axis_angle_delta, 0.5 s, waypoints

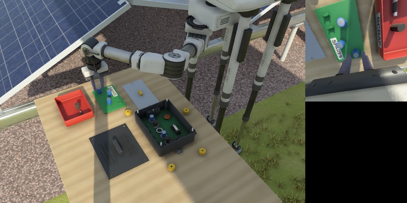R 762 -72 50, 0 0 -100, 100 -3 0, 30. Base. Camera 1036 902 914, -36 -61 -70, -86 51 0

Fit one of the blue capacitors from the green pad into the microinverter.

position: 0.0 0.0 -1.2; rotation: -0.68 -0.72 0.14 0.1
base: -0.1 0.0 0.0
